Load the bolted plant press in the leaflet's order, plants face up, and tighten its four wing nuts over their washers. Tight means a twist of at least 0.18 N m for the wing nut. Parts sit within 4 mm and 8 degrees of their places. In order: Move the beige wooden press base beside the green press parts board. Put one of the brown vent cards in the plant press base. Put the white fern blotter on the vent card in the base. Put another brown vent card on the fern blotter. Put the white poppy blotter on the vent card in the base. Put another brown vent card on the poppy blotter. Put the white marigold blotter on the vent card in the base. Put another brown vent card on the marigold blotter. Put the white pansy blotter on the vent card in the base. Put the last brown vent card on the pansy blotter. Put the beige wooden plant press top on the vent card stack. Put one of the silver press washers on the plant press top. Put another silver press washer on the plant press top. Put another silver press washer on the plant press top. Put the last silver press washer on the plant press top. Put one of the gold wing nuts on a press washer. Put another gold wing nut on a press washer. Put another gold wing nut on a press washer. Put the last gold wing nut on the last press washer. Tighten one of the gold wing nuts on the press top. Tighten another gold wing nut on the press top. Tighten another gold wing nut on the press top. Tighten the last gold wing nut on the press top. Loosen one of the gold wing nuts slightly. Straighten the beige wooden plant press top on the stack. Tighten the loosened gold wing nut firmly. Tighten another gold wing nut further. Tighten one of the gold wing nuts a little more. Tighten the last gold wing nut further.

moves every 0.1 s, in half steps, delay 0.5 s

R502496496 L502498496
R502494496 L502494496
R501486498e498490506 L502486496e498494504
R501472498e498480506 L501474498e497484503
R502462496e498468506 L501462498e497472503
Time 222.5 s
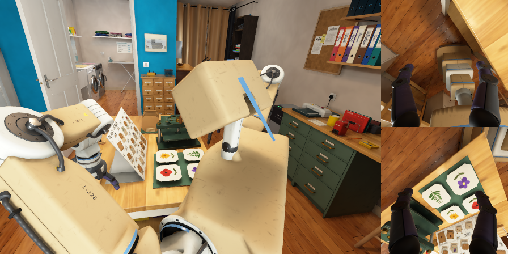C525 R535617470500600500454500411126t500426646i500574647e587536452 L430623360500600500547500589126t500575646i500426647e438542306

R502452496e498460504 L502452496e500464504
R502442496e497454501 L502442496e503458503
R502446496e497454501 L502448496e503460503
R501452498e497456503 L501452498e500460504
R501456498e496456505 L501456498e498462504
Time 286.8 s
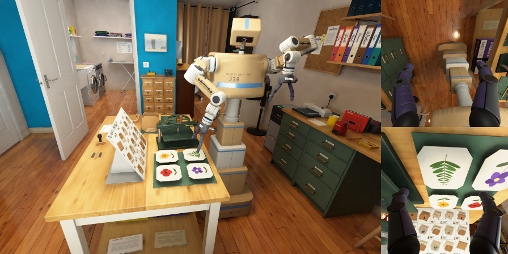C525 R512643493463593494517500401126t500419642i500580643e506545522 L639575521500600500402500482126t500575646i500426647e677499559

R498552506
R498562506
R498560506499500497500
R498546504t500508504i500496503
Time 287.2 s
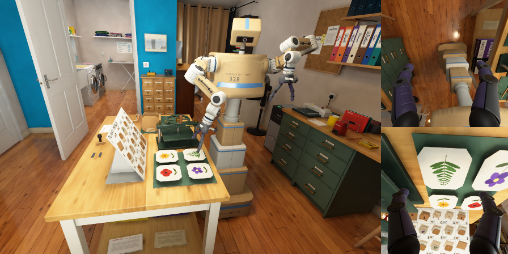C525 R512643493463593494517500401126t500419642i500580643e506545522 L639575521500600500402500482126t500575646i500426647e677500559

R500530504t500514504i500490504
R501520503i500489504
R501508503i500490502
R501502503t500495499i500495502
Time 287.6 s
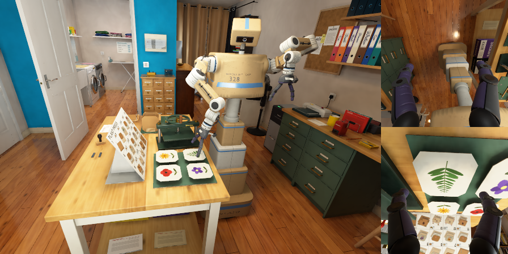C525 R512653494463593495516501401126t500419642i500580643e508552523 L639575521500600500402500482126t500575646i500426647e677500559

Rt500498501i500489504
Rt500504502i500483505
Rt500509503i500484504
R500494504t500515505i500483502
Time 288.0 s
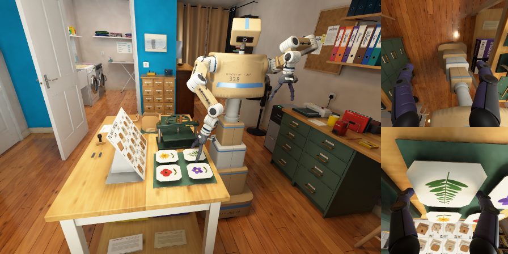C525 R512661494464593494516500401126t500430645i500573646e510558524 L639575521500600500402500482126t500575646i500426647e677499559

R498486504
R491472501
R467446495500504500500t500512504i500482503
R443426492499506502500
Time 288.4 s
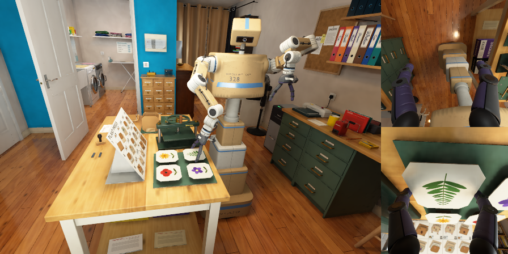C525 R512662494464593494516500401126t500425645i500568647e510558524 L639575521500600500402500482126t500575646i500426647e677500559

R427424489499508502500
R427438489500508500500
R441454491502506501500
R465472496502504501500
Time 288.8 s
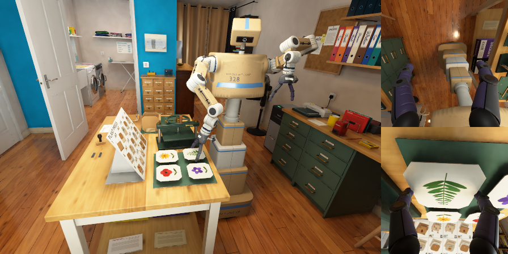C525 R511659494464593494516500401125t500428646i500569646e509556524 L639575521500600500402500482126t500575646i500426647e677500559

R487484499
hold
R501496503499500502500
hold
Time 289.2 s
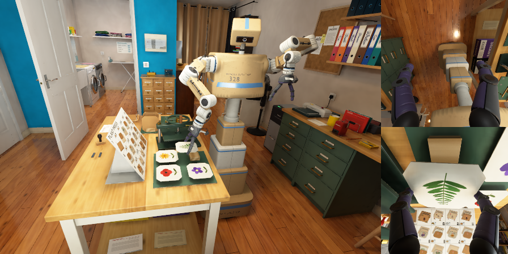C525 R498646491463593495512499401125t500427646i500568646e496547525 L639575521500600500402500482126t500575646i500426647e677500559

hold
hold
B500506500
B500517500
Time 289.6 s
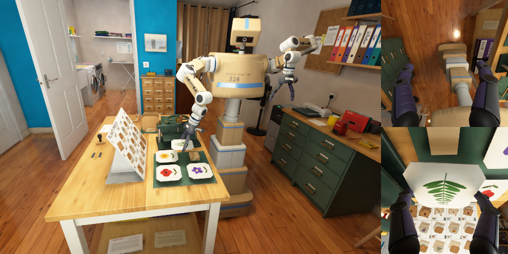C525 R493643490463593497510500401125t500427646i500568646e494545526 L639575521500600500402500482126t500575646i500426647e677500559

B500529500
B500541500
B500552500
B500560500
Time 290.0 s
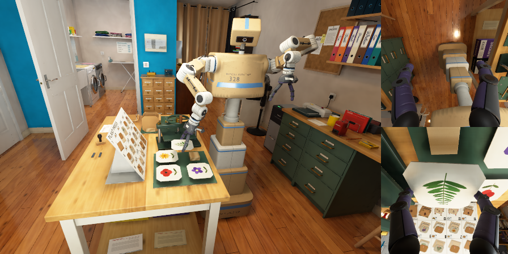C525 R493643490463593496510500401125t500427646i500568646e495545526 L639575521500600500402500482126t500575646i500426647e678500559

B500566500
B500568500
B500570500
B500567500
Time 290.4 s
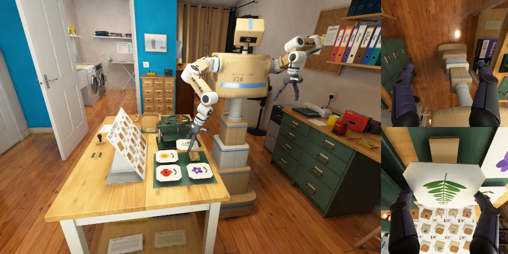C525 R506643493463593496510500401125t500427646i500568646e510545529 L652575524500600500402500482126t500575646i500426647e694500562

B500564500
B500556500
B500548500
B500537500
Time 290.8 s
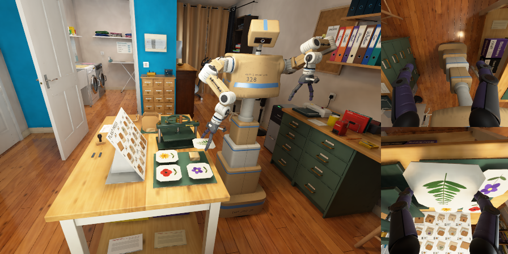C525 R529643497463593496510500401125t500427646i500568646e530545533 L675575528500600500402500482126t500575646i500426647e714500566

B500526500
B500513500
B497504500
B491500500
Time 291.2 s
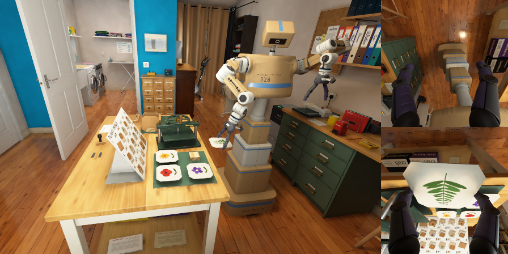C525 R555643502462593496510500400125t500427646i500568646e555545538 L701575533500600500402500482126t500575646i500426647e739500570

B483499500
B475499501
B468500501
B460500501
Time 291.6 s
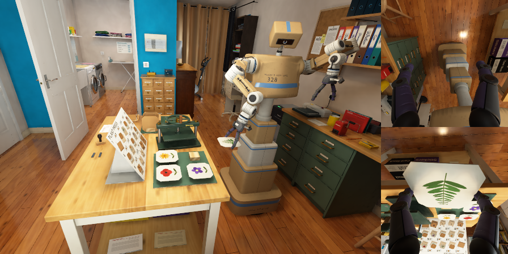C525 R566643504462593496510500400125t500427646i500568646e567545540 L712575535500600500402500482126t500575646i500426647e750499572

B453500501
B448500502
B441500502
B436500502
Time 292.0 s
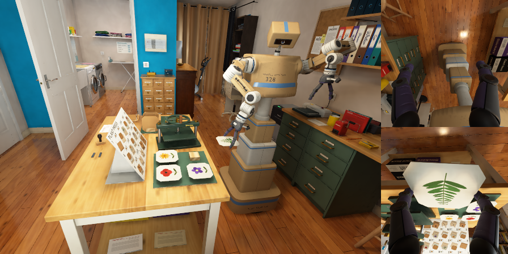C525 R564643509463593497510500400125t500427646i500568646e565545546 L710575540500600500402500482126t500575646i500426647e749499578

B431500502
B428500502
B425500502
B424500503
